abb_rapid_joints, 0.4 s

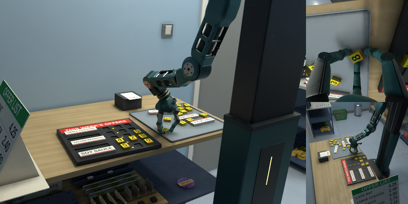R joints -10 13 62 -28 -104 -45, 389 1 804, 0 0 -100, 57 82 0, 42, tips 0 -29 153, 25 14 153, -26 15 152. Torso joints 827. Base. Camera -674 781 1377, 79 -52 -32, -54 -84 5
MoveAbsJ [-9.6,12.9,62.1,-28.2,-103.6,-45.4], vmax, fine, tool0;
g_MoveTo 41.9;
Set_thumb [0.0,-29.5,152.6];
Set_index [25.0,14.5,152.6];
Set_middle [-25.5,14.7,152.5];
Set_torso [826.7];
Set_base [0.0,0.0,0.0];

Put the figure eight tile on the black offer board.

MoveAbsJ [-9.6,12.9,62.2,-28.2,-103.6,-45.4], vmax, fine, tool0;
g_MoveTo 32.3;
Set_thumb [0.0,-23.8,151.1];
Set_index [19.0,11.1,150.7];
Set_middle [-19.8,11.5,150.5];
